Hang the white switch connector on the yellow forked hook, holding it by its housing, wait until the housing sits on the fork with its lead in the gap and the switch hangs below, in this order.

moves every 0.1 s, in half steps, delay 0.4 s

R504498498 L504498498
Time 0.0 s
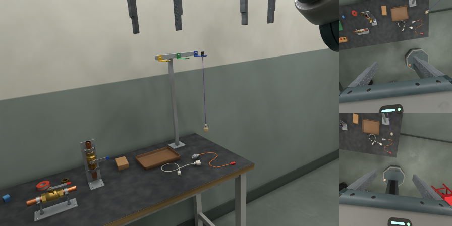C517 R590493503500600500588500547128e668452525 L495495442500600500588500547128e514434358

hold
L500500497
L497502495502498501500
L489504491502496501500
L485508487504492501500
L479512485504490501500
L474516481506488499500
L470522477506486499500e480538478
L462526474507486501500e476546472
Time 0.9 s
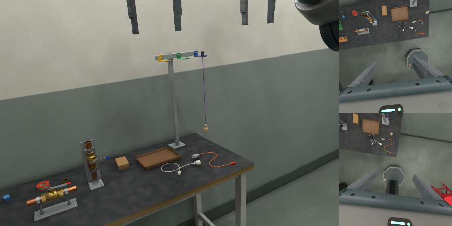C517 R590493503500600500588500547128e668452525 L495495441500600501588500548128e514435358

L459534471507484501500e474552468
L455538470507482501500e476556467
L453544469508480499500
L450552466510478501500
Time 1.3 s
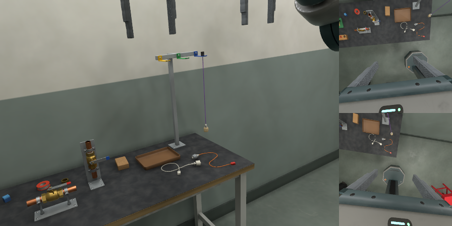C517 R590493503500600500588500547128e668452525 L490498439500600503585498553128e512438354

L450560466510476501500
L450566469511474499500e474584463
L452574470510474498500e474590465
L452582473510474498500e474602465
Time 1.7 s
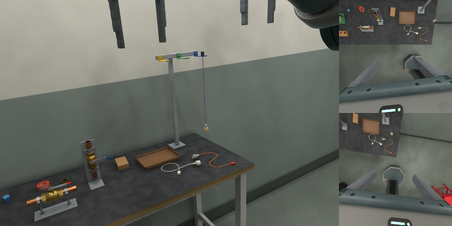C517 R590494503500600500588500547128e668452525 L483504434500600508580495560128e508447348

L455590476511474496500
L460598482511474496500
L465606489511472496500
L471612497511474496500
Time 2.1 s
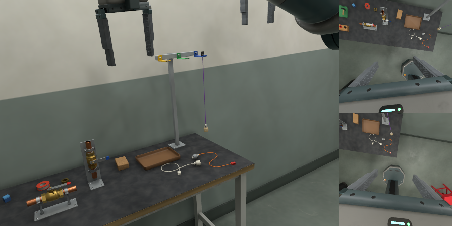C517 R590493503500600500588500547128e668452525 L474514429499599514570491570128e504460341

L478616505512474495500
L486620517511474493500
L494624526512476492500e495632506
L503626537511476493500e497630519
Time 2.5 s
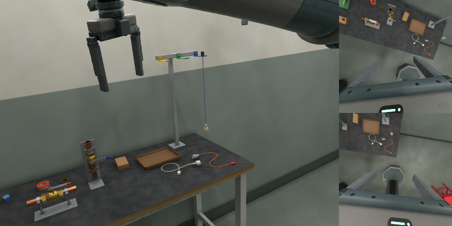C517 R590493503500600500588500547128e668452525 L467530426500598519559485579128e501478336

L513626547512478492500e502650525
L522624560512478492500e507644535
L532622574512480492500e511644549
L542618590514482493500e515644560
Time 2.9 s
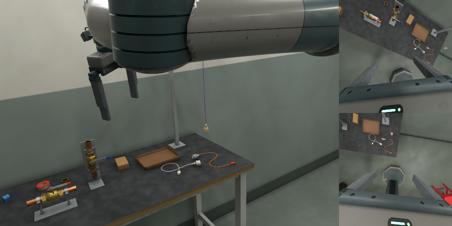C517 R590493503500600500588500547128e668452525 L463549429500597525547477586128e499498335

L550610602515484492500e522642570
L560602613515486492500e525636579
L569592623515486492500e531630588
L577582629515486492500e535622595
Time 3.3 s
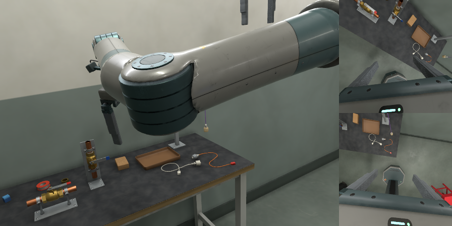C517 R590493503500600500588500547128e668452525 L465569437502595532534470589128e499521340

L579572634514484493500e540614601
L565564628512476492500e545606605
L541562610506460490500e552598606
L506568580498438483500e555590603
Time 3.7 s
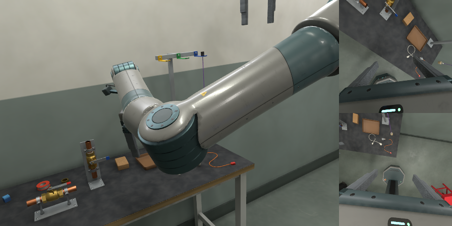C517 R590494503500600500588500547128e668452525 L473587454503592539525462589128e503543351

L473576545491418479500e557580597
L454584514484406476500e558572590
L452590489479400475500e557562584
L462592476476400475500e558556583
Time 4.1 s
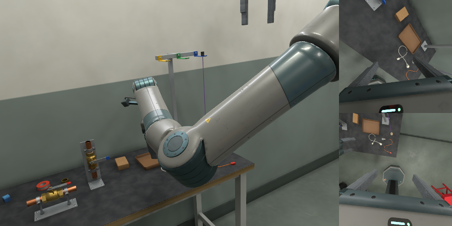C517 R590493503500600500588500547128e668452525 L484599475503589545512455589128e509560367

L480592478475402477500e560550584
L500584487477410478500e562544588
L522574502479420482500e562536591
L536560517482430485500e561528593
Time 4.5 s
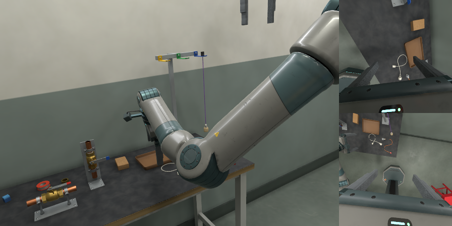C517 R590494503500600500588500547128e668452525 L478611480495592538465463586128e518572381

L548548530485442487500e558522593
L553538536486450488500e556516592
L558528540488456490500e553510586
L559522542488462493500e551504582
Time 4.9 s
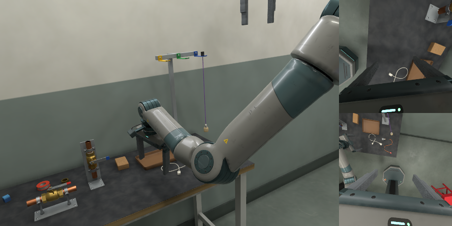C517 R590493503500600500588500547128e668452525 L476626478493597523423480561128e528580394

L559518539488466493500e546502575
L557514537490470494500e543498570
L554510532490474494500e541496563
L551506530491476495500e536494556
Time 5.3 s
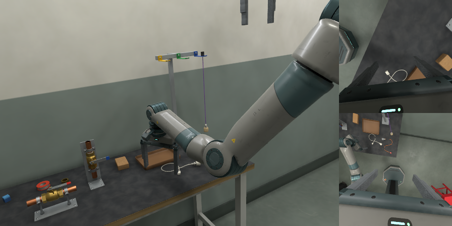C517 R590494503500600500588500547128e668452525 L484633484495599513407491536128e537583408

L543504526493480496500e531494550
L539504522493484496500e527494543
L534502518494486498500
L528500513496490499500
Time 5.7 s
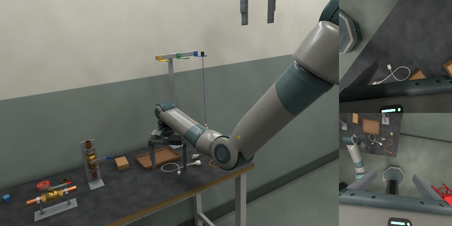C517 R590493503500600500588500547128e668452525 L493636490498600506402497519128e545584419

L521498510496492499500
hold
L509498502
hold
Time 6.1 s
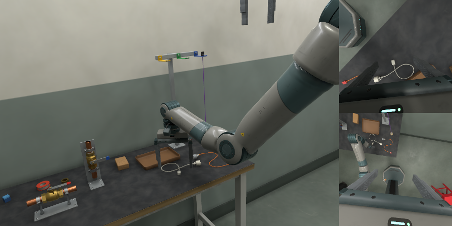C517 R590494503500600500588500547128e668452525 L499637494500600502400500509128e550583425

hold
hold
hold
hold
